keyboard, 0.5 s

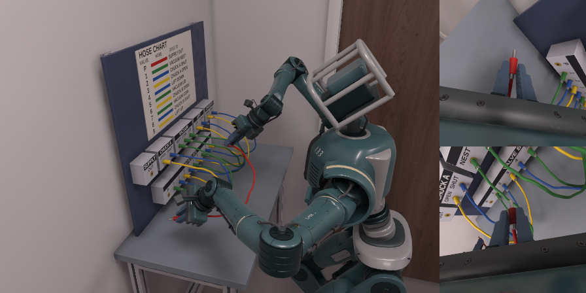R 9 550 1135, -69 71 16, 63 47 62, 13. L -157 685 896, -62 70 36, -2 -47 88, 12. Base. Camera 1618, -2 44 90, 100 5 0

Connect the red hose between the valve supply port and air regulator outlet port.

R> a74 r17 s32 k6 q14 j8 x6 L> a17 f12 w72 i8 e15 j2 x12
